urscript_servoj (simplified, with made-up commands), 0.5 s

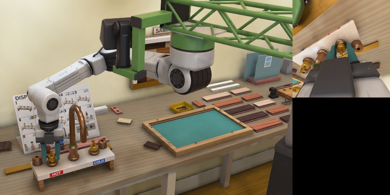R joints 7 87 -105 92 -94 75 124, 695 312 901, 0 1 -100, 60 80 1, 36. Torso joints 441. Base. Camera -320 948 1670, 60 -68 -41, -74 -67 3
servoj([0.1204, 1.5115, -1.8269, 1.6123, -1.6446, 1.3100, 2.1571])
rq_move(158)
set_torso([0.441])
set_base([0.000, 0.000, 0.0000])

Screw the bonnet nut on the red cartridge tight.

servoj([0.1110, 1.5340, -1.8512, 1.6097, -1.6241, 1.2905, 1.0900])
